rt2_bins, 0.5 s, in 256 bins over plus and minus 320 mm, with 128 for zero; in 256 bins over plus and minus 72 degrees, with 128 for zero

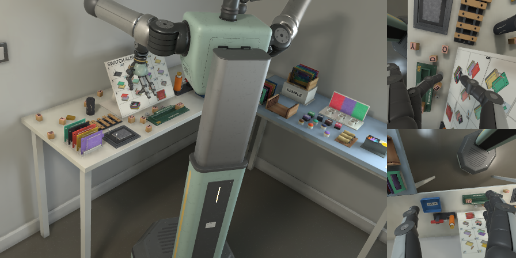R 409 -220 365, 0 0 -100, -50 86 0, 126, tips 0 -75 145, 23 74 147, 0 74 147, -23 74 147. L 447 228 157, -5 7 -100, 79 62 1, 35, tips 0 27 145, 23 -100 132, 0 -25 147, -23 -102 129. Base. Camera -1231 642 1074, 77 -35 -54, -32 -94 15

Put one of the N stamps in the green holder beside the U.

0 128 128 128 128 128 128 0 128 128 128 128 128 128 128 128 128 128 128 128 134 180 134 124 126 135 185 128 128 128 128 128 128 128 128 128 128 128 128 128 128 128
